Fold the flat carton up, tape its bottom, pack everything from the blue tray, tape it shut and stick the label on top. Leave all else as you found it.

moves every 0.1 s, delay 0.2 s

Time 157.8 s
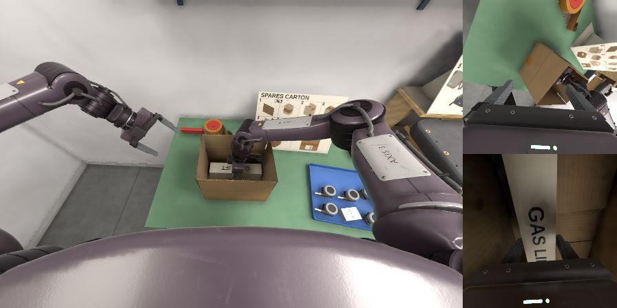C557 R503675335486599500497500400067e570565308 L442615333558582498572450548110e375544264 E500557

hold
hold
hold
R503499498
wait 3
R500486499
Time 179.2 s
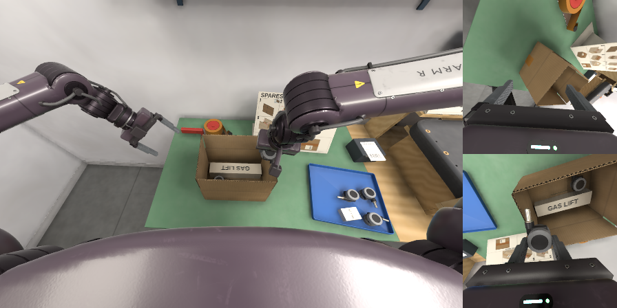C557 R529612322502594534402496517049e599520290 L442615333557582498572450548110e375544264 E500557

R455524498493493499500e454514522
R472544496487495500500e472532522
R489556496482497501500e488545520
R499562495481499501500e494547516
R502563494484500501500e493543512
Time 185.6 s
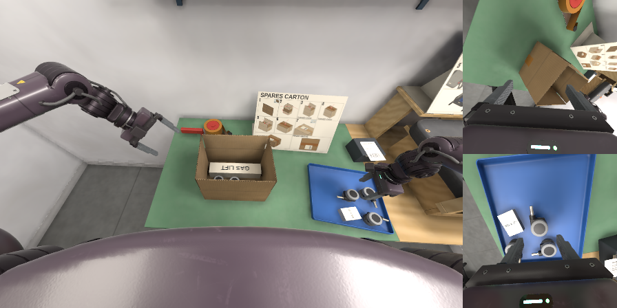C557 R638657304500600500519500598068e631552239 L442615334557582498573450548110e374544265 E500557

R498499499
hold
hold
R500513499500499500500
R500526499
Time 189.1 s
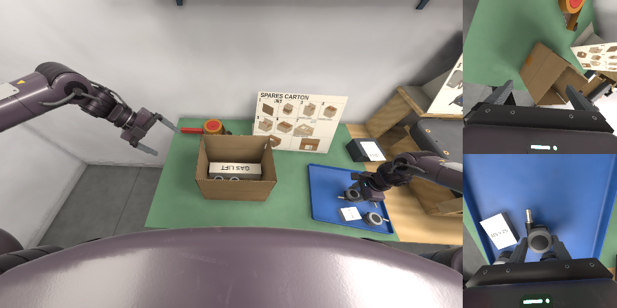C557 R638673304500600500517500599049e630554248 L442615334557582498573450548110e374544264 E500557

R477446505505482499500
R469445507506477498500
R459450509506474497500
R451457510506473496500
R445465511505473495500
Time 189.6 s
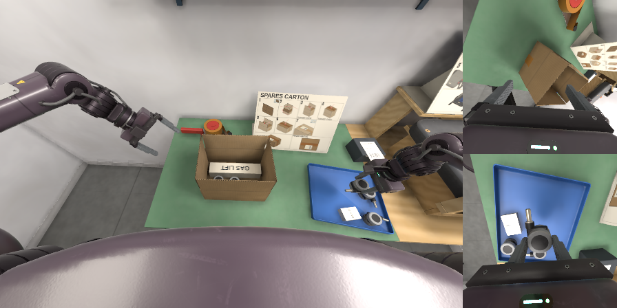C557 R629647307501600508491492599049e631552232 L442615334557582498573450548110e374544265 E500557

R441471512505473495500
R440474512505473495500
R440473511505472494500
R440473511505473494500
R440474511504474495500e493487548 Le502500502
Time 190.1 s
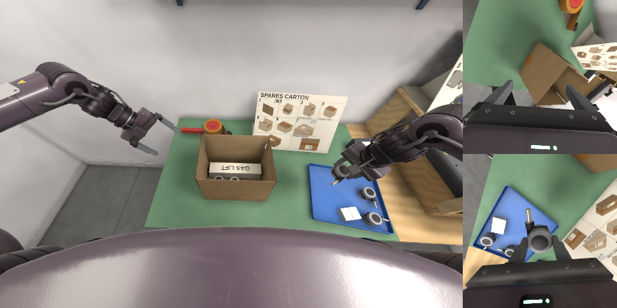C557 R599628313504598520442486580049e631551236 L442615334557582498573450548110e374544265 E500557

R439477511504474495500e487482554
R437480510504476494500e481475559
R435485507504479495500e469464561
R435489505504481495500e459454558
R436494503504483495500e448460556
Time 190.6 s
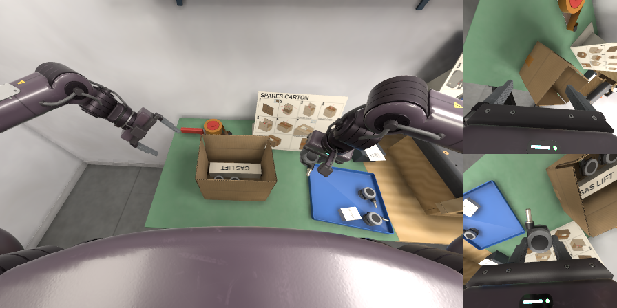C557 R565615320503595530409490540049e625543263 L442615334557582498573450548110e374545265 E500557

R437500502502485495500
R442515500497486496500
R453532498492489498500
R474548497486494500500
R493560495481498501500e485533517
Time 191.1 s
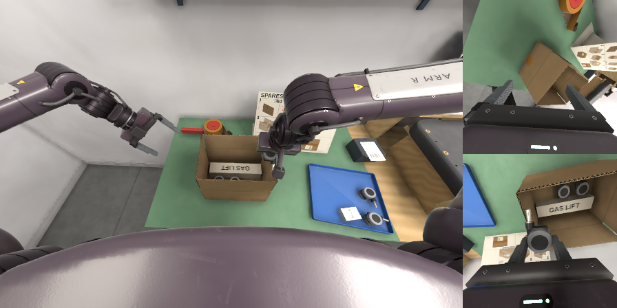C557 R530615322502594533400499510049e598526294 L442615334558582498572450548110e375545265 E500557

R502566493481499502500e491537512
R503566494485500502500e488538511
R502563496491500501500
R501558498
R502547498
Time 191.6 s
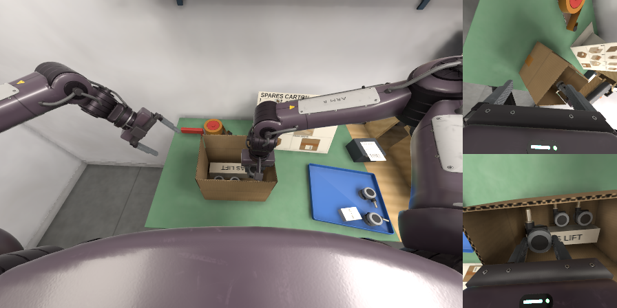C557 R523648320500600503400500504049e586544304 L442615333557582498573450547110e375545264 E500557

R503534499
R503526499
R502520499500500500512
R501511499
hold
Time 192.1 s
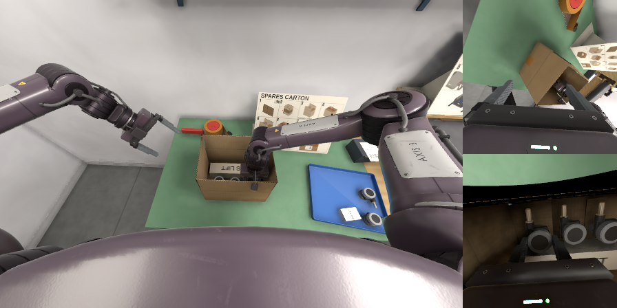C557 R523672319500600500400500504049e582559305 L442616333558582498572450548110e375545264 E500557

hold
hold
hold
hold
hold
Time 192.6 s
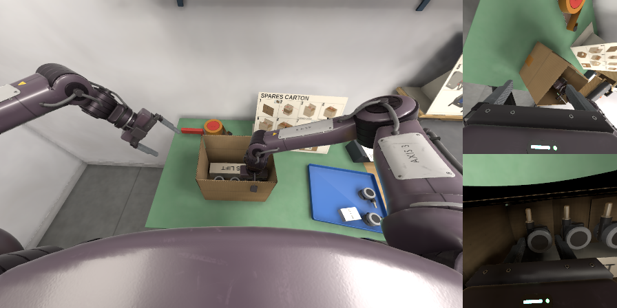C557 R523675319500600500400500503061e581561306 L442616333558582498572450548110e375545264 E500557

hold
hold
R502500499
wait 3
R501486499
R501470499
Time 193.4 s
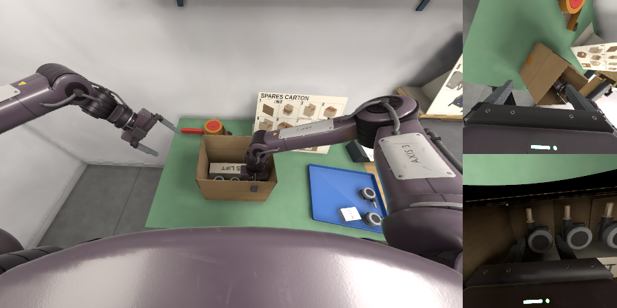C557 R523675319500600500400500504061e581561305 L442616333558582498572450548110e375545264 E500557

R501455500501501500500e509474499
R501445500e510467497 Le501503503
R501439500505500500500e512464494
R501437502510500500500e513464491
R502436504517500499500e510464490
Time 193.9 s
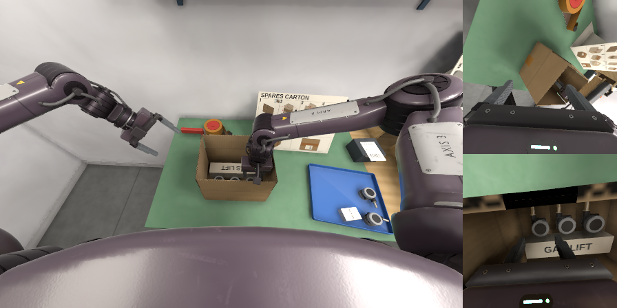C557 R523653320500600502400500504061e586549304 L442615333558582498572450548110e375545264 E500557

R507438505523499499507e511465487
R525451503519496498500
R545468500511492497500
R559485498504490497500
R565497496499490496500
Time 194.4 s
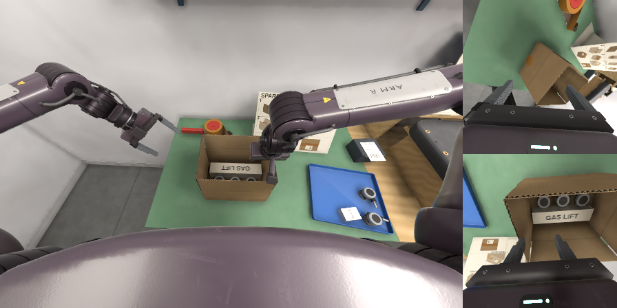C557 R531622322501594533400501500061e596530296 L442615333558582498572450548110e375545264 E500557

R564502492496489496500
R562504488496487496500
R560507484496486496500
R559511479496486496500
R557513476496485497500
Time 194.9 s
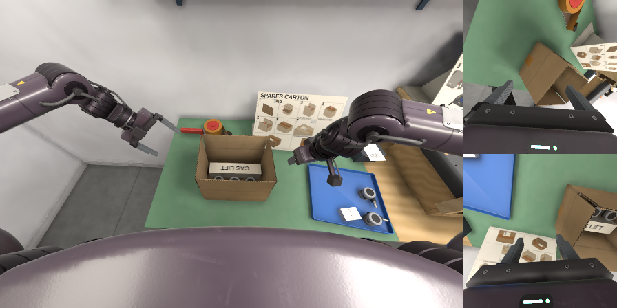C557 R565622318500595530403507477068e625539264 L442615333558582498572450548110e374545264 E500557

R556515474496484497500
R556515473495484496500
R556515472495484496500e495506454
R556515473496484496500e494490461
R556515472496484496500e494484471
